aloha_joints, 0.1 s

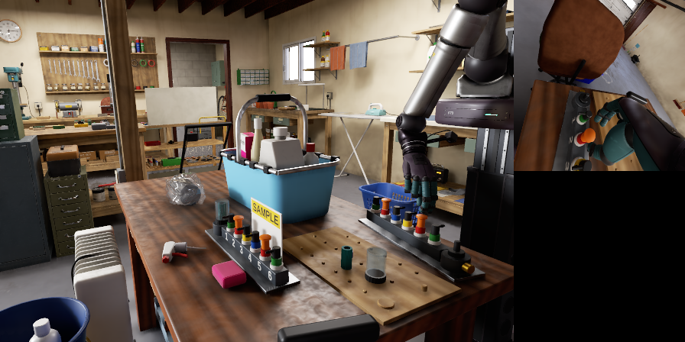R joints -27 67 -32 127 -54 -66 16, 382 69 130, 0 0 -100, 58 81 0, 37, tips 15 20 124, 24 73 126, 6 73 125, -10 41 64, -22 39 58. Torso joints 846. Base. Camera 1165 652 435, -44 -87 -22, -89 45 -3
[-0.472, 1.172, -0.564, 2.210, -0.943, -1.148, 0.274, 0.39, 0.015, 0.020, 0.124, 0.024, 0.073, 0.126, 0.006, 0.073, 0.125, -0.010, 0.041, 0.064, -0.022, 0.039, 0.058, 0.846, 0.000, 0.000, 0.000]

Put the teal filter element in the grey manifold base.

[-0.478, 1.154, -0.573, 2.219, -0.956, -1.144, 0.285, 0.38, 0.015, 0.021, 0.124, 0.024, 0.072, 0.125, 0.006, 0.072, 0.125, -0.010, 0.041, 0.066, -0.021, 0.039, 0.059, 0.846, 0.000, 0.000, 0.000]
